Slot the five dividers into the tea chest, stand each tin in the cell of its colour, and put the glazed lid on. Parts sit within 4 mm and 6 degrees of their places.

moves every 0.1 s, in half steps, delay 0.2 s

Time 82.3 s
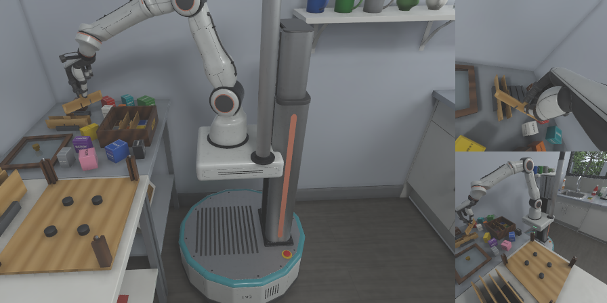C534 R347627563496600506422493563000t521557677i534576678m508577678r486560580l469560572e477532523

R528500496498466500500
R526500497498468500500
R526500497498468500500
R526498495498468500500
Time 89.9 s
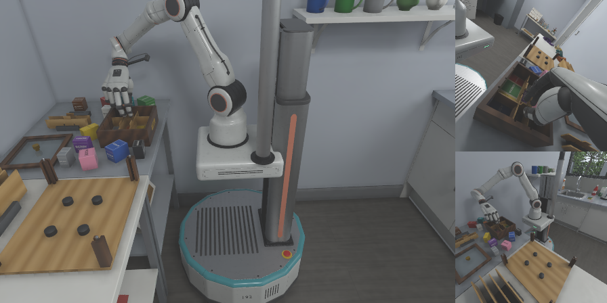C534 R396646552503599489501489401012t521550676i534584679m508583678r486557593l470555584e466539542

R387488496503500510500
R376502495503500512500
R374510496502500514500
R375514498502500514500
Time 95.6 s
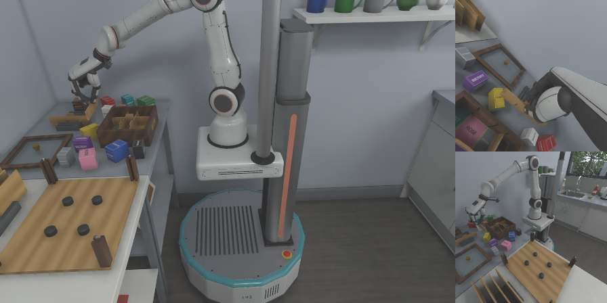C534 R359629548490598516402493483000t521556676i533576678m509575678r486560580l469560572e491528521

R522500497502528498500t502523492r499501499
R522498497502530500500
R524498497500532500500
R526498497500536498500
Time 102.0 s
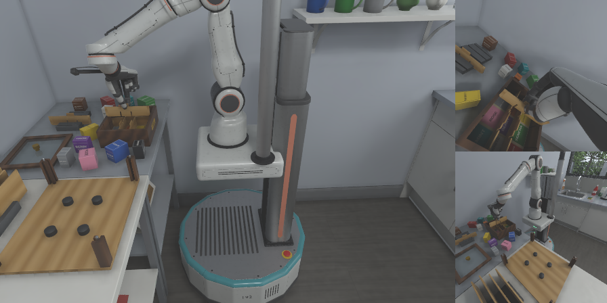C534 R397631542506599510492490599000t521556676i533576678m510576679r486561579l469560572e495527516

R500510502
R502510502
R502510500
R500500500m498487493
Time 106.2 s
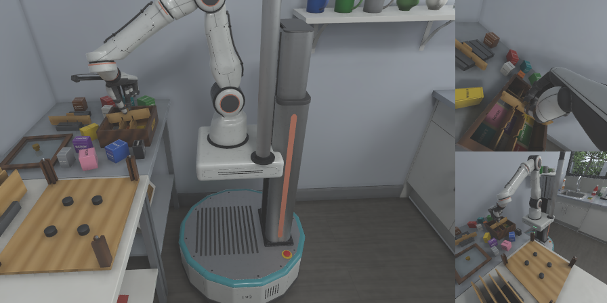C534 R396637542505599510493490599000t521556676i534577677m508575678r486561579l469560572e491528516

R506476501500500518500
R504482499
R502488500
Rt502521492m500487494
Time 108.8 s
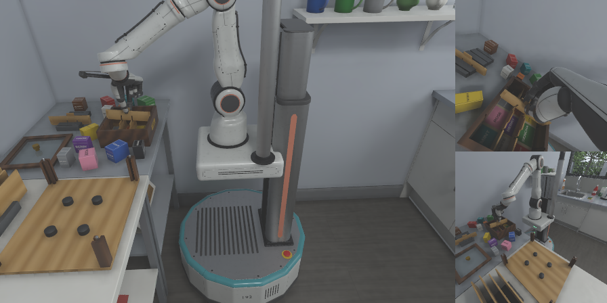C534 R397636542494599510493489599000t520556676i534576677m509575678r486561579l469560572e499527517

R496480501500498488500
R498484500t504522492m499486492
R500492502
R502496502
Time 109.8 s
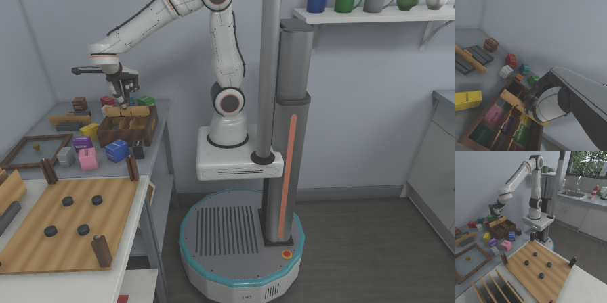C534 R396631542503599510491490599000t521556676i534577677m509575678r486561579l469560572e496527516

R502508502
R502508502
R502510502
R500510500
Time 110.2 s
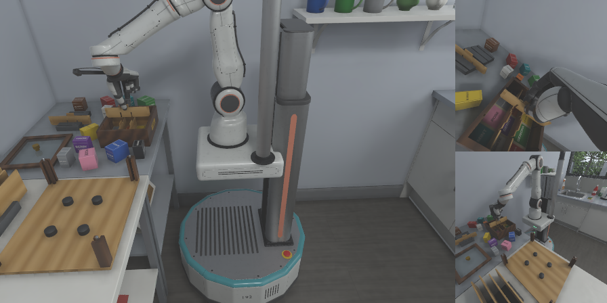C534 R397632542502599510491490599000t521556676i534577677m509575678r486561579l469560572e497527516

R500512500
R502510502
R502510502
R502510500
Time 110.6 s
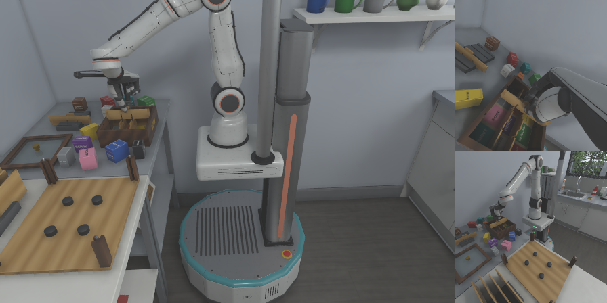C534 R397635542502599510491490599000t521556676i534577677m509575678r486561579l469560572e495527516

R500510500
R500510502
R500510502498500500500
R502510502496500501500
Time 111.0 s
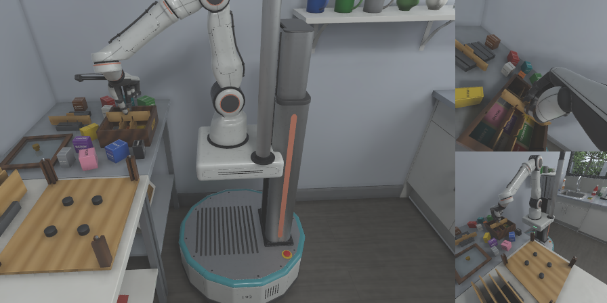C534 R397637542502599510491490599000t521556676i534577677m509575678r486561579l469560572e494528516

R502510502496500501500
R502510502496500501500
R502510502496500501500
R500510502
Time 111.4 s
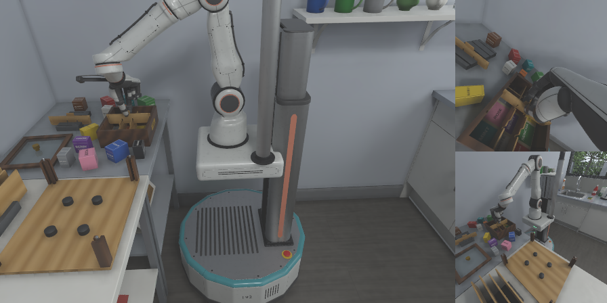C534 R397640542502600508491493599000t521556676i534577677m509575678r486561579l469560572e494528516

R500510500
R502510500
R502510502
R500510502
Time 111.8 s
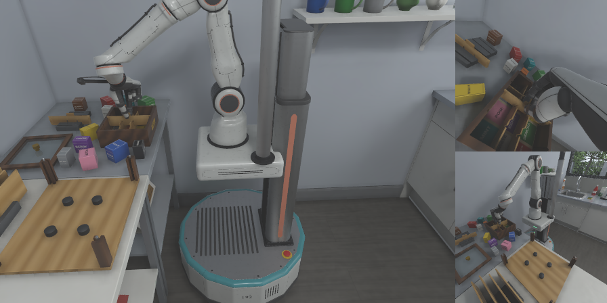C534 R397642542502600506491494599000t521556676i534577677m509575678r486561579l469560572e493528516

R500510500
R502510500
R502510502
R500510502t505522492i497490496
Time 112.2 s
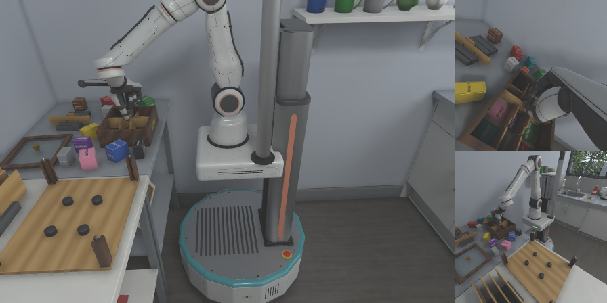C534 R397645542502600506491494599000t521556676i534577677m509575678r486561579l469560572e492528516

R500510500
R502512500
R502510502
hold
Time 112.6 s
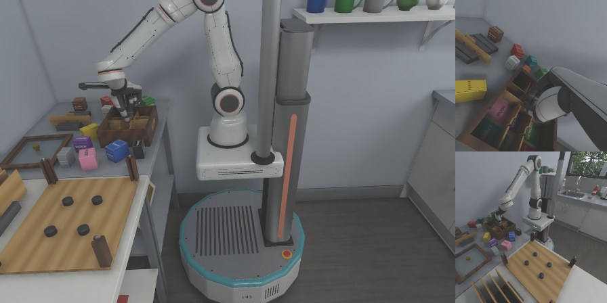C534 R397647542502600506491494599000t522556676i534577677m509575678r486561579l469560572e490528516

R502502502
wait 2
Rt502511496i499495498m499493496
R500500502t500499500i500499500m500499500
Ri500501500m500501500
Rt500499500i500502500m500502500
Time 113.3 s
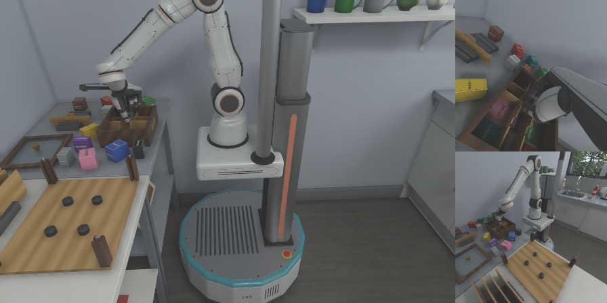C534 R397648542502600507490494599000t522556676i534577677m509575678r486561579l469560572e489528516

Rt500499500i500503500m500503500
Rt500499499i500503500m500504500
Rt500497499i500503500m500506500
Rm500507501
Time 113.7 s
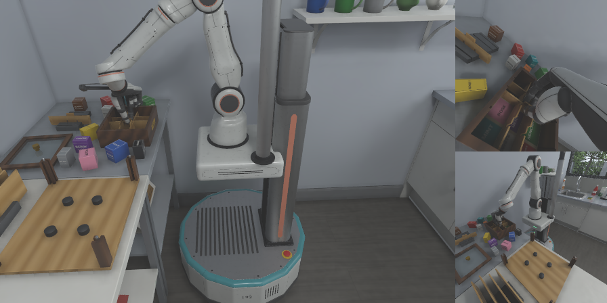C534 R397648542502600506491494599003t521553676i534578677m509575677r486561579l469560572e489528516

R502490502t500499500m500508502
R502474502t501501501m501509503
R495456505r501500500l499500500
R481446506r501499502l499499502
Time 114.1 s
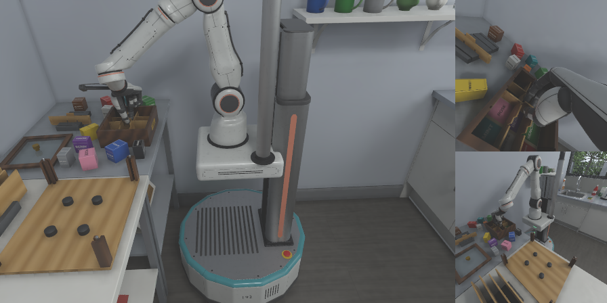C534 R397647542502600507491494599008t521550676i534581677m509578676r486561579l469560572e490528516

R455454510t500499500i500501500m500500499r501497509l501496505
R426476517500502500500r499498506l502497508
R400494525500504500500r499496506l502496506
R385502529500504500500m499499500r500497505l501499507
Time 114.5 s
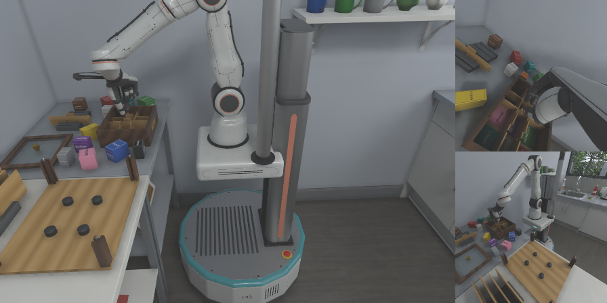C534 R392638543501600506491494599011t522551676i534582677m510584678r487559582l468558574e491528516

R377504532500504502500
R375508532502504504500r500500503l501500502
R377512532502504504500r500501502l500500501
R377516530
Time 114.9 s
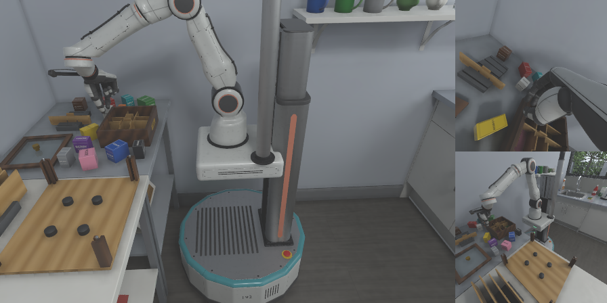C534 R372637548503600506493494600012t522550676i534582677m509583678r486556590l470555582e469534516

R383516531501502506500r500501502
R395514527501502506500
R416510521503502506500
R445508515
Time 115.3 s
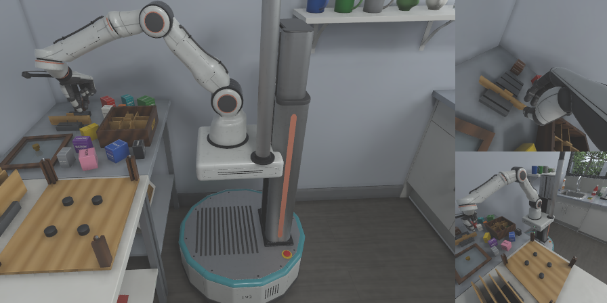C534 R342641556503600506497494600011t522550676i534582677m509583678r486556593l469555584e446549518

R471502508
R490498503501500504500
hold
hold
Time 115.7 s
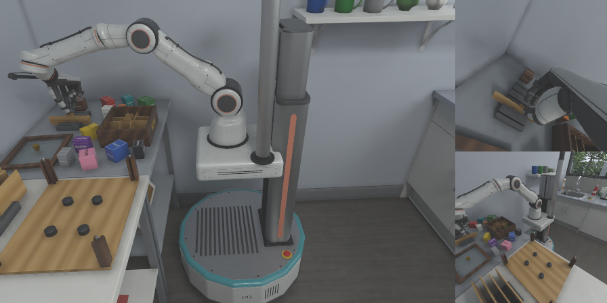C534 R329643559502600507498493600011t522550676i534582677m509583678r486557593l469555584e435560519

hold
hold
R502518500
R502534500t500502500i500499500m500498500
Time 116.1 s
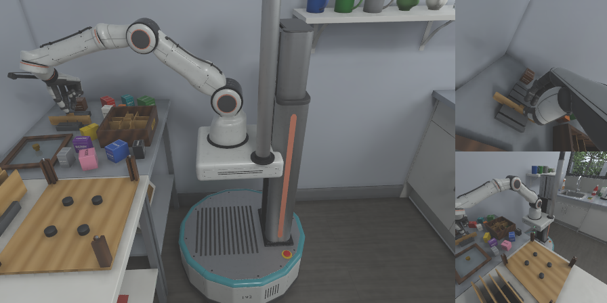C534 R328643559501600507498493600011t522550676i534582677m509583678r486557593l469555584e435560519

R502532500t500504500i500497500m500496500
R500512502m500496500
Rt500504500i500497500m500495500
Rt500504500i500497500m500495500
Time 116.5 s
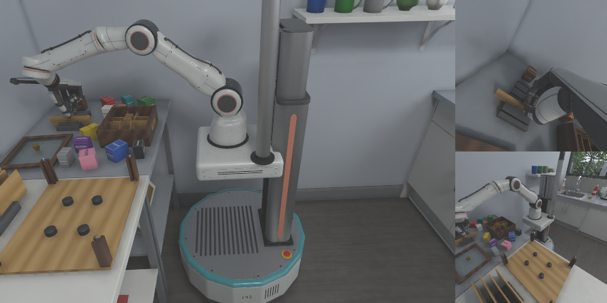C534 R328648559501600507498493600008t522552676i534581677m509581678r486557593l469555584e434561519

Ri500497500m500495500
Rt500499500i500496501m500501500
Ri500496500
R502496500t500506498i499499499m500496498
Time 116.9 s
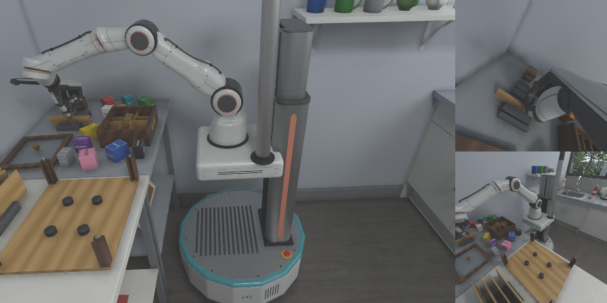C534 R328648560501600507498493600002t522554677i534578678m509577679r486557593l469555584e434561519

R502486500t501517495i498496497m500491496r500501497l501501497
R502470500t502525491i497492496m499488495r500500496l501501496
R504444499500498500500t503525490i498490495m499488494r500500496
R506424497500496500500t502524491i498489496m499487494r499500496l501501496
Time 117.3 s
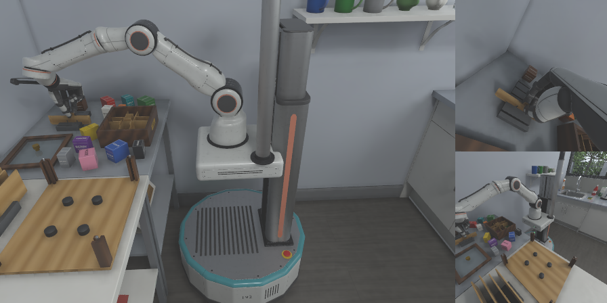C534 R328648560501600507498493600000t522555676i534577678m509576678r486557593l470555583e434561519

R513420494500486500500r499500496
R521432491500474500500r500501496l501501497
R533452488500460500500r500501496l500501497
R542476483498448500500
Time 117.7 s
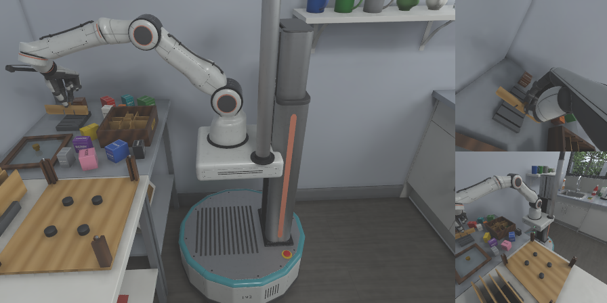C534 R329634559500600507493493599000t522557676i534577678m509576678r486557587l470557578e439555519

R552492477498438500500r500501496l500501497
R559496474500432500500
R561498472500426500500r500501497l500501497
R561498474498424500500
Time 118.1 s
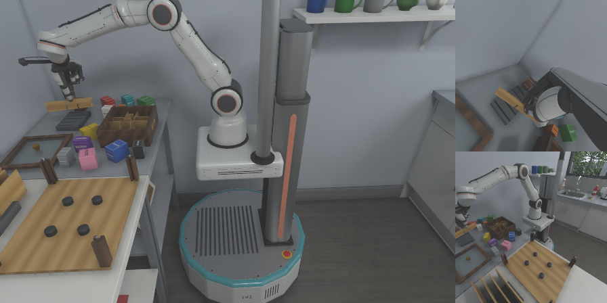C534 R336627556499600507462493592000t522556676i534576678m509575678r486558584l469558575e458540519

R556500477496432501500r499502499l500501499
R546498482496446502500
R536498485498454502500
R531498488498460500500r500502499
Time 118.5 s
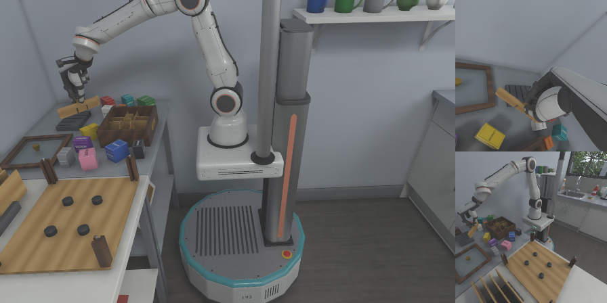C534 R349627549496600506416493554000t522556676i534576678m509575678r486559580l469559572e480530520

R527498489498466498500
R527498491498468500500
R527500489498466500500
R527498489498466500500
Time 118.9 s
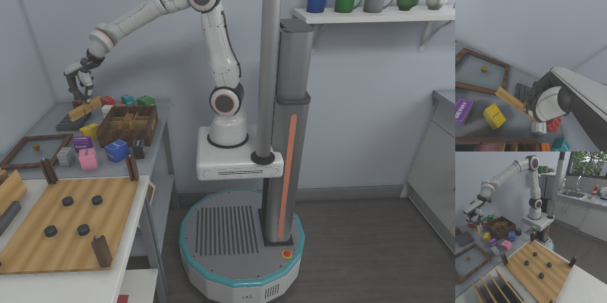C534 R356627546494600504404493526000t522556676i534576678m509575678r486561579l469560572e489528521

R527500489498466498500
R527498489496464499500
R529498488496462499500
R534500484498456498500
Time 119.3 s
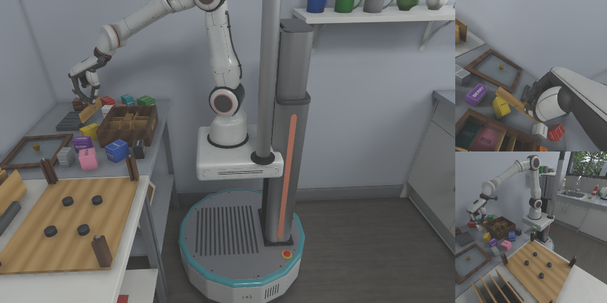C534 R362627543493600503400493500000t522556676i534576678m509575678r486562579l469560572e493528521

R538500481498450500500
R540498481496446501500
R546498478496436499500
R553500473498428496500
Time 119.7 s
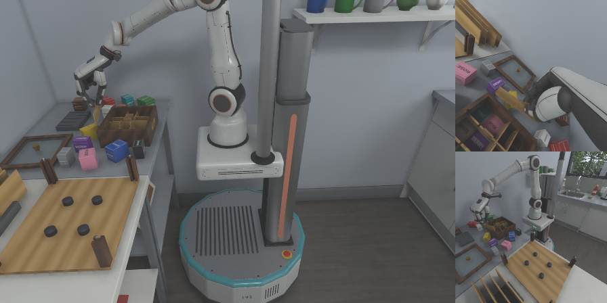C534 R369627540493600501406494468000t522556676i534576678m509575678r486562579l469560572e494528521

R557500473498424496500
R557498471498422496500
R557500473498422496500
R557502473498424496500
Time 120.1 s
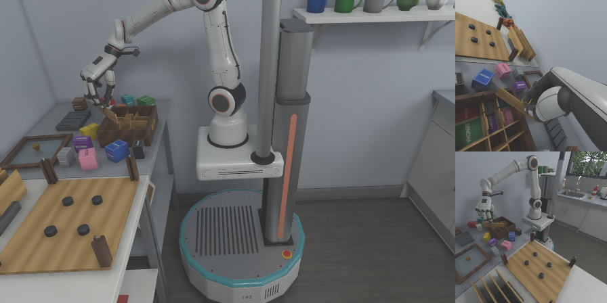C534 R379627535493600498429494430000t522556676i534576678m509575678r486562579l469560572e491528524

R551506475497432494500
R542510479497444492500
R528512484497462494500
R517514492497478494500
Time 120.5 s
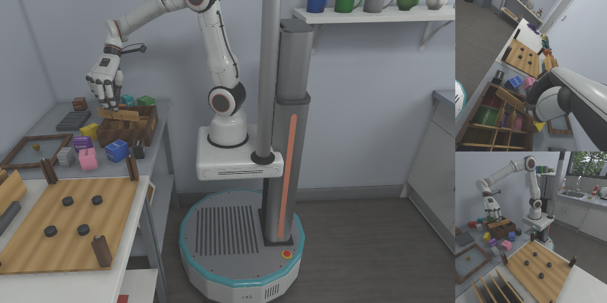C534 R392628528495600495484494401000t522556676i534576678m509575678r486562579l469560572e485530526

R508508497499488496500
hold
Rt503523491m498487493
hold
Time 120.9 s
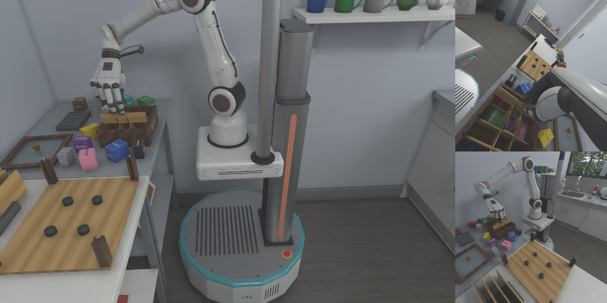C534 R397630526498600494504494400000t522556676i534576678m509575678r486562579l469560572e481531527

hold
hold
R504498499
hold
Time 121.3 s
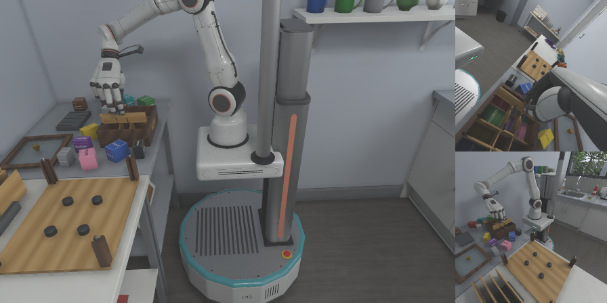C534 R397630526499600494504494400000t522556676i534576678m508575678r486562579l469560572e480531527

hold
R502500500
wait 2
R502500500498498500500
R502500502496492502500
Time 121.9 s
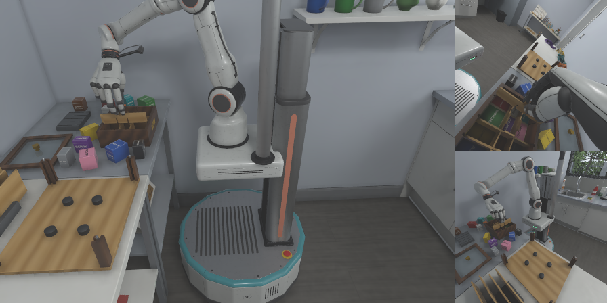C534 R397630526499600494504494400000t522556676i534576678m508575678r486562579l469560572e481531527

R502502504496492502500
R502504502
R502506500500498500500
R500508500
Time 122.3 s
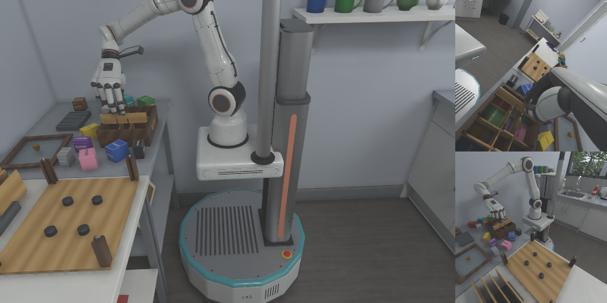C534 R397631526498600492508492401000t522556676i534576678m508575678r486562579l469560572e480531527

R500508500
R502510500
R502510500t502523492
R502510500
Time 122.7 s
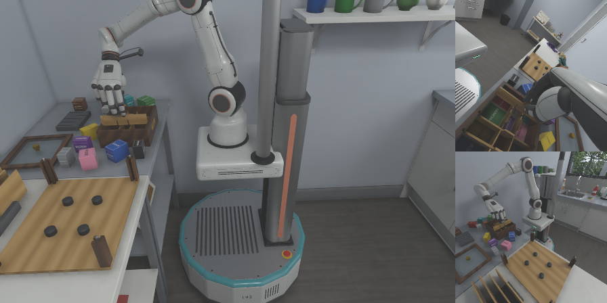C534 R397632526498600492509492401000t522556676i534576678m508575678r486562579l469560572e478531528

R502510500
R502510500
R502510500
R500510500
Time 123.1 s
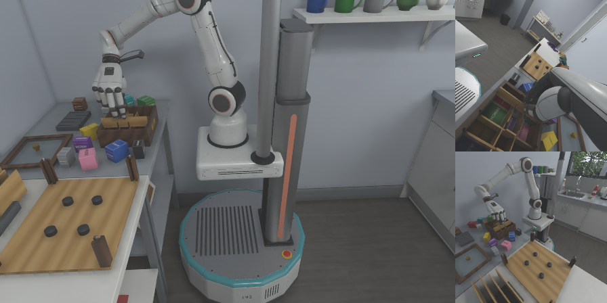C534 R397635526498600492509492401000t522556676i534577678m508575678r486562579l469560572e478532528

R500510502
R502508502498500500500
R502508502496500501500
R502510502494500501500
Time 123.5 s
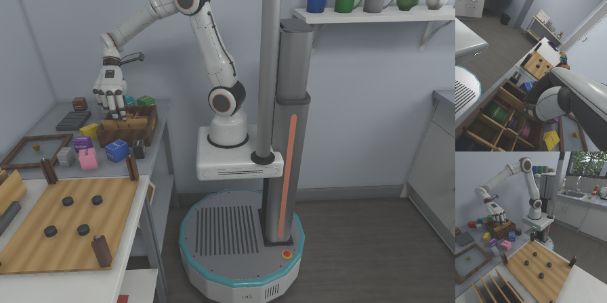C534 R397638526498600492509492401000t522556677i534577678m508575678r486562579l469560572e477532528

R502510502494500501500
R502510502496500501500
R502510502498500500500
R502512500
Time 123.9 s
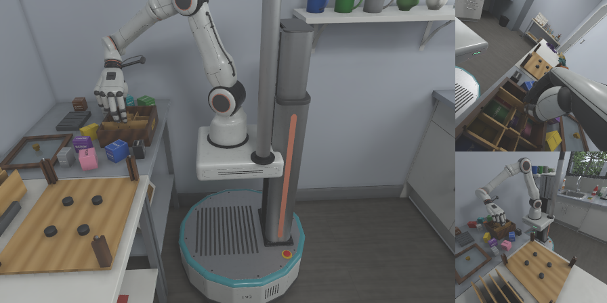C534 R397640526498599489509489401000t522556677i534577678m508575678r486562579l469560572e475533530

R502510500
R502510500
R502510500
R502512500
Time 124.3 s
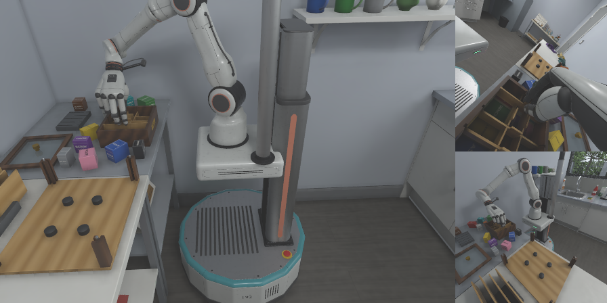C534 R397642526498599487509488401000t522556677i534577678m508575678r486562579l469560572e474533531

R502510500
R502510500
R502510500
R500510500
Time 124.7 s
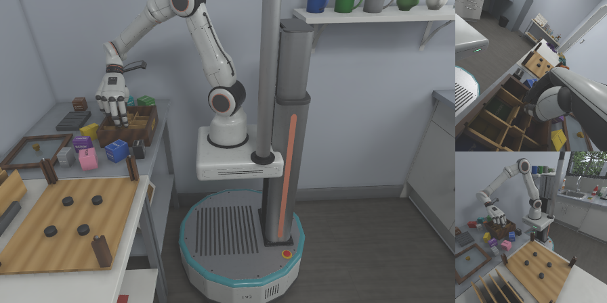C534 R397645526498599487509488401000t522556677i534577678m508575678r486562579l469560572e473534531

R500510500
R502508500
hold
hold
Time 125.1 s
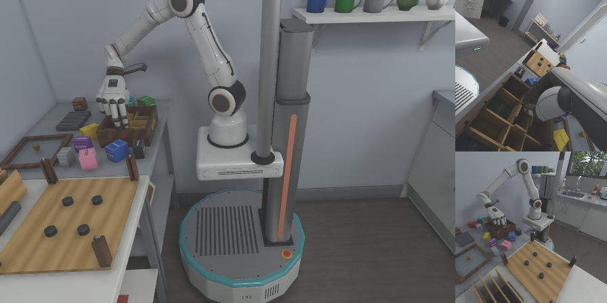C534 R397647526498599487509488401000t522556676i534577678m508575678r486562579l469560572e471534532

Rt501512496i498494498m500493497
R502498500t500501500i500499500m500499500
Rt500499500i500501500m500501500
Rt500499500i500501500m500501500
Rt500499499i500502499m500502499
Rt500498500i500503500m500503500
Rt500495500i500505500m500506500r500499502l500499502
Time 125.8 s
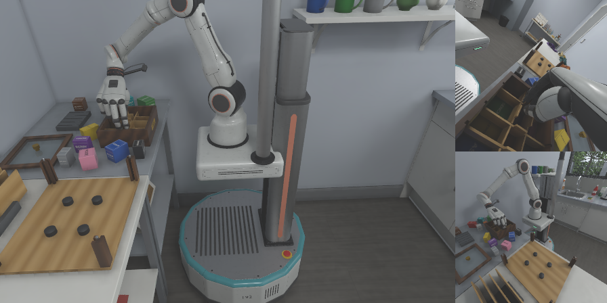C534 R397648526498599487509488401002t521554677i534578678m508577678r486562579l469560572e471534531

Rt500496500r500496508l501497507
Ri500502500r500498505l500498505
R500494500m501501500r500498509l501498508
R500484500r500499507l501499506
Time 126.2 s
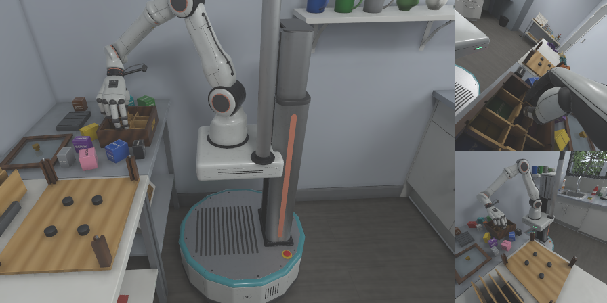C534 R397648526498599487509487401011t521550677i534583678m508582678r486560582l469558575e471534532

R499470496500502500500t500494500i500506500m500506500r500499507l501499505
R499456492500506500500t500488500i500511500m500512500
R496454486502512500500t500484500i500516500m500516500l501500501
R491464477502520500500t500483500i500517500m500517500
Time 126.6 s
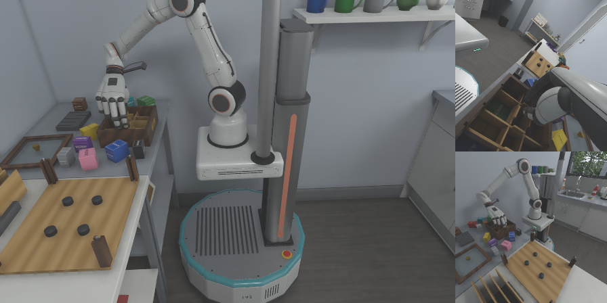C534 R397644526498599487509487401015t521548676i534584678m509584678r486557592l470556583e473534531

R486480466502528500500t500485500i500515500m500515500
R483492458504536499500t500490500
R477498446504544499500
R474498437504552499500
